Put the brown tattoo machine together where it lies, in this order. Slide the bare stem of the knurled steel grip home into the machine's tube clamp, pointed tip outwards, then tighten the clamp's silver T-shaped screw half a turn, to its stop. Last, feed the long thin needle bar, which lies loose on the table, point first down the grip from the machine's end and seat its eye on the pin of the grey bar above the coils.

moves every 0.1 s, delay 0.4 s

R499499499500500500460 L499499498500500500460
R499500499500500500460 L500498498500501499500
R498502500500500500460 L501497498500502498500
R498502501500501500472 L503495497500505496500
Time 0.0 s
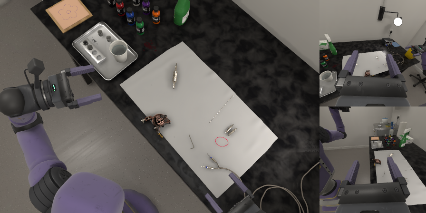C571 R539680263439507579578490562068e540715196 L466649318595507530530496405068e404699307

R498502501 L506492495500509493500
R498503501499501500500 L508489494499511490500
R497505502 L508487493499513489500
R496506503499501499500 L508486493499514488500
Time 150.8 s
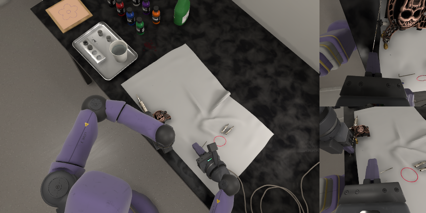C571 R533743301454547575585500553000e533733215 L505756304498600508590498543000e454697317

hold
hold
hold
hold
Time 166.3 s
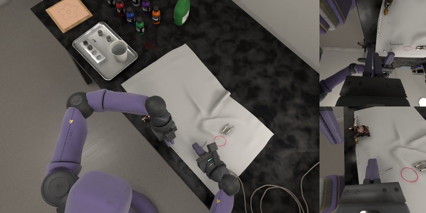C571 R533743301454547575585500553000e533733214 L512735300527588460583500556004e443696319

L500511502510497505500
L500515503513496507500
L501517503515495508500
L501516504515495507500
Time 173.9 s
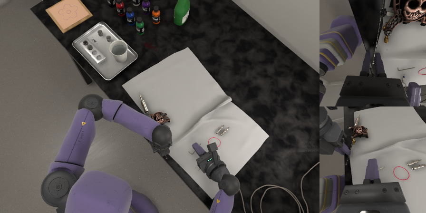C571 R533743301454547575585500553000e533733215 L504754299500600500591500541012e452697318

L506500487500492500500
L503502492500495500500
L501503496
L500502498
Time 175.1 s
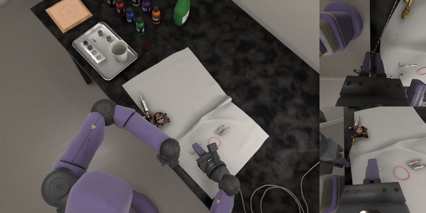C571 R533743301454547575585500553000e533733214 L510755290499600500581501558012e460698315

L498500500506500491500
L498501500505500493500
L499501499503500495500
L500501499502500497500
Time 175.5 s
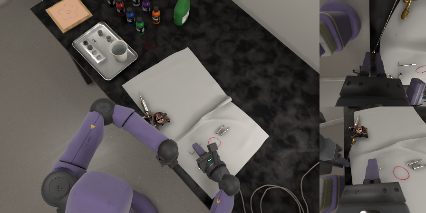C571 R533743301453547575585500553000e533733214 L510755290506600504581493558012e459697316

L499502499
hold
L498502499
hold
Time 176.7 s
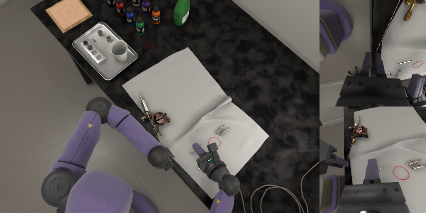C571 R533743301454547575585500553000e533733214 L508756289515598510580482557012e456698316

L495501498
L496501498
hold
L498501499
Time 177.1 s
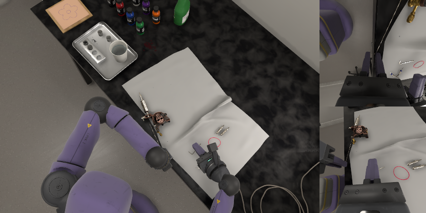C571 R533743301454547575585500553000e533733215 L506756289515598510580482557012e455698317

L498501499
hold
hold
L498500499
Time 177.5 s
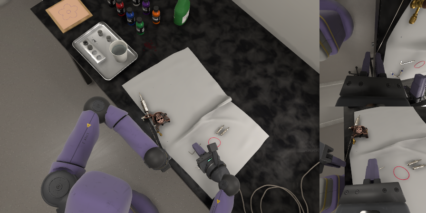C571 R533743301454547575585500553000e533733215 L506756289515598510580482557012e455698317

hold
L499498499
L499497500500500501500
L499498502499504503500
L498499505497508505500
L498499506497510506500
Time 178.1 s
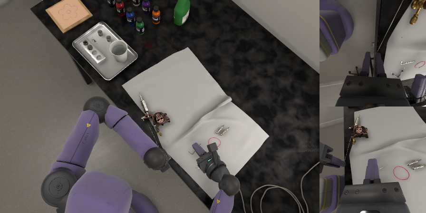C571 R533743301454547575585500553000e533733215 L505756288515598510580483557012e455698317

L498499506497510506500
L497499506497510506500
L497498506497510506500
hold
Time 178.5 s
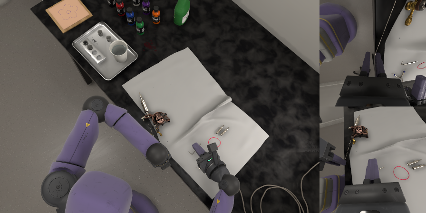C571 R533743301454547575585500553000e533733215 L505755291509599505587490549012e454697317

L499499500500502501500
hold
hold
L500501499
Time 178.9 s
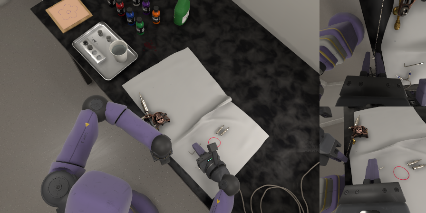C571 R533743301454547575585500553000e533733214 L504755293501600500593499538012e454697317

L500502499
L499502499
hold
hold
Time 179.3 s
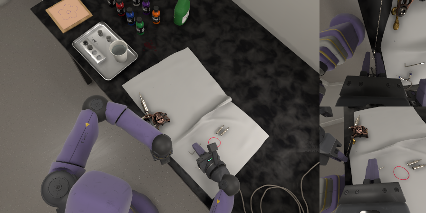C571 R533743301454547575585500553000e533733214 L504755293501600501593499537012e455697317

L498500499
hold
L497500498
L496500498
L496501498
L496501498
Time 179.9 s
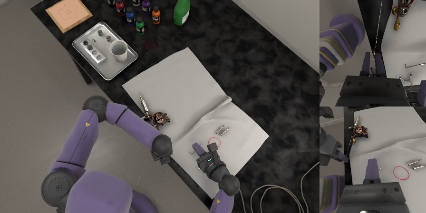C571 R533743301454547575585500553000e533733214 L504756293501600501593499537012e454697317

L497501498
L497501499
hold
hold
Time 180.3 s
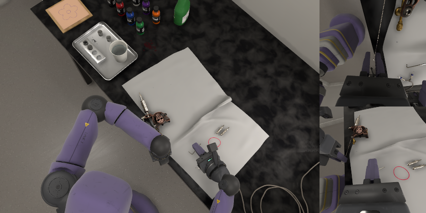C571 R533743301454547575585500553000e533733214 L503756293501600501593499537012e453697317

L499500499
hold
L499499499
L500498499
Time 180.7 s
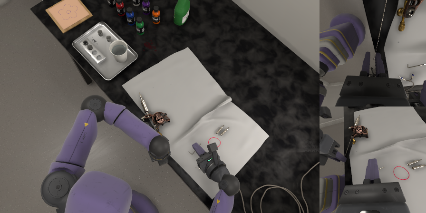C571 R533743301454547575585500553000e533733215 L503756293501600501593499537012e453697317

L501496500
L500496500
L500497499
L500498499
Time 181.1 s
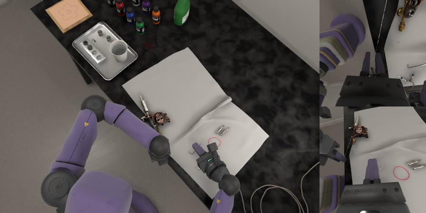C571 R533743301454547575585500553000e533733215 L503756293501600501593499537012e453697317

hold
hold
R499496499 L499496499
R499489499e506483499 L499489499e497505498
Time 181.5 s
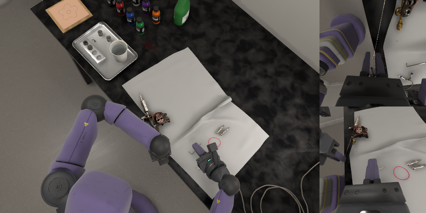C571 R533743301454547575585500553000e533733215 L503755293501600501593499537012e453697317

R499481498e508470497 L499482499500500499500e495507496
R499478498e506467498 L499479499e496502494
R499481499e505470500 L499481499e499501493
R500488499e504477500 L499488499e500505493
Re503488501 Le501509495
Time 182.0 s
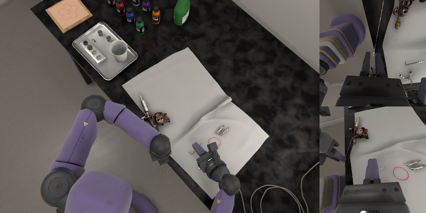C571 R533738301454547575585500553000e535727213 L503750293502600501593498537012e452698317

hold
hold
hold
L500499498501500499500
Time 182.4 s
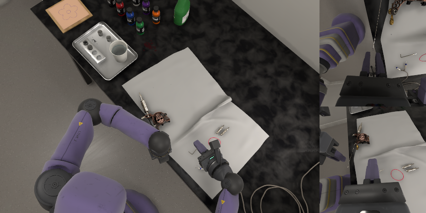C571 R533733301454547575585500553000e537717212 L503744293501600501593498537012e451699314

L500500498502500496500
L500501497503500492500
L501502496504500489500
L502503496506500487500
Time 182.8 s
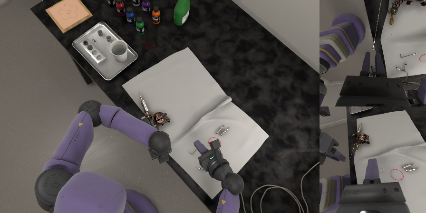C571 R533733301454547575585500553000e537717212 L503745293502600501593498537012e451700314

L502503495506500485500
L501503494506501484500
L501502495507501484500
L502502496507500483500
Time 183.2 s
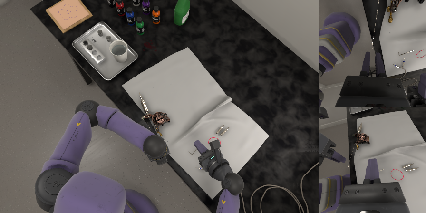C571 R533733301454547575585500553000e537717212 L504746292515599506592484537012e446701315

L501503495506500483500
L500503496506500484500
L500502497507500484500
L500502497507500483500
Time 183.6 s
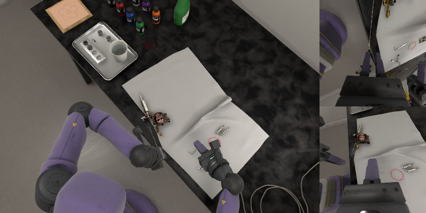C571 R533733301454547575585500553000e537717212 L505747290539591516585458533012e440705314

L499503497507500483500
L498503497507500483500
L497502499507500483500
L497503499507500484500
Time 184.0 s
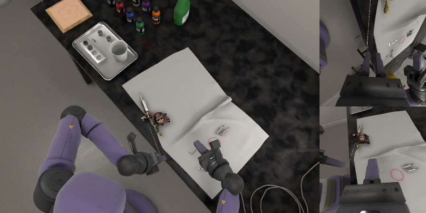C571 R533733301454547575585500553000e537717212 L505749289560576524571435528012e432710312

L497503499507500484500
L498503499507500483500
L498503498507500483500
L499504498507500483500
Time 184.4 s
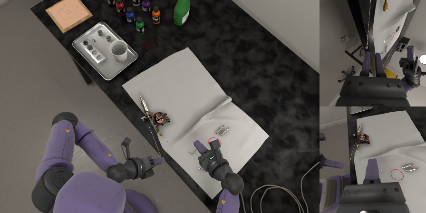C571 R533733301454547575585500553000e537717212 L504750288577556531552417521012e425715308

L499505499507501484500
L499504500507500485500
L499504499506500487500
L499503499504500490500
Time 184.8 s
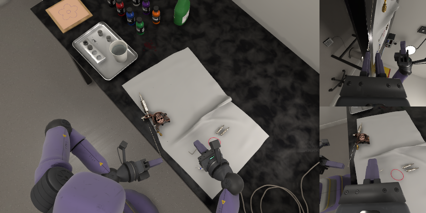C571 R533733301454547575585500553000e537717212 L503752288589528536526404511012e420720303

L499502499503500492500
L499501499502500494500
L500500499502500497500
L500500499501500499500
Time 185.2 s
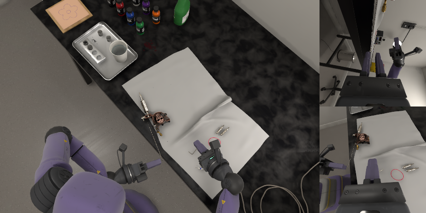C571 R533733301454547575585500553000e537717212 L503755288593508537508400503012e420724300

hold
hold
L501499500
L502499501
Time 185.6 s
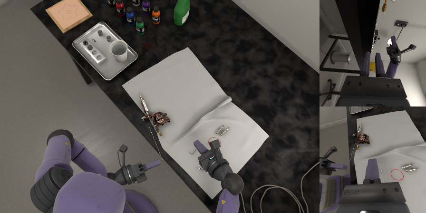C571 R533733301454547575585500553000e537717212 L503755288593500537500400500012e421725298

L503500502
L504500502
L504499501
L503499500
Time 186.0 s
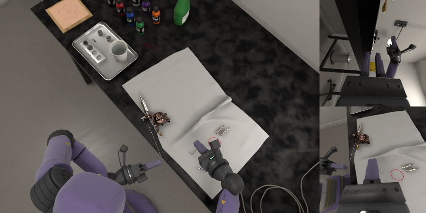C571 R533733301454547575585500553000e537717212 L504755288593500537500400500012e421725298

L502500500e506499503
L502500501
L502499501
hold
